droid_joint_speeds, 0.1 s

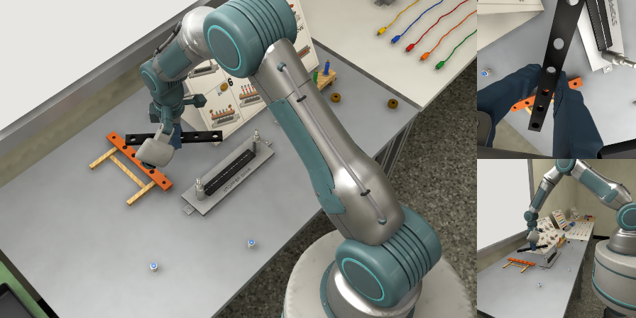R joints -3 46 97 0 35 -50, 610 29 103, 1 0 -100, -80 60 -1, 25. Torso joints 276. Camera -98 416 1187, 43 -36 -82, -64 -77 0

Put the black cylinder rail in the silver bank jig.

[0.29, -0.33, 0.57, 0.02, -0.24, -1.36, 1.00, 0.000]
